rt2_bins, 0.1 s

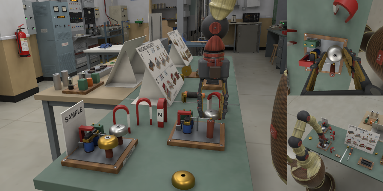R 394 -23 78, 0 -1 -100, -100 -8 0, 56. Base. Camera 444 798 400, 21 -93 -31, -98 -20 -5

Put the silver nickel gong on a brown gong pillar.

0 128 128 128 128 128 128 118 128 128 128
